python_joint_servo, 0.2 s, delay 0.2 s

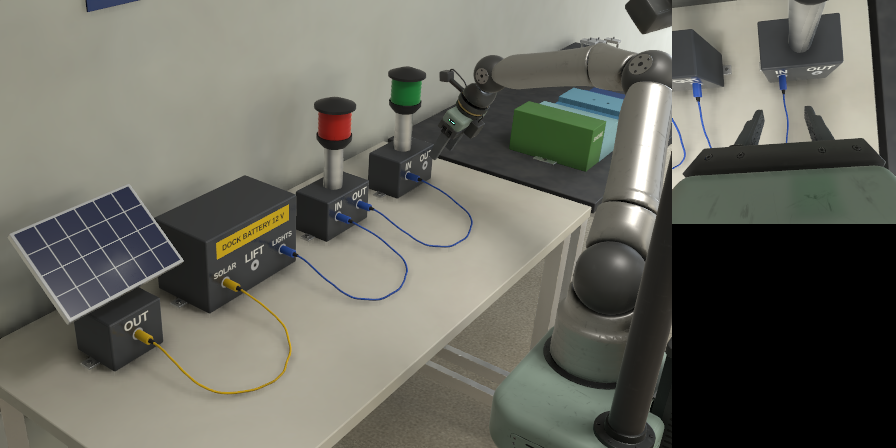R joints 81 48 65 90 -41 45 -10, 561 -369 143, 45 -1 -89, -2 -100 0, 58. Torso joints 458. Camera -276 1196 900, 51 -71 -48, -80 -60 3
arm.servo_j([1.420, 0.842, 1.134, 1.564, -0.711, 0.789, -0.178])
arm.gripper.move(0.058)
torso.move(0.458)

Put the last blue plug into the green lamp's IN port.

arm.servo_j([1.459, 0.818, 1.164, 1.575, -0.681, 0.817, -0.200])
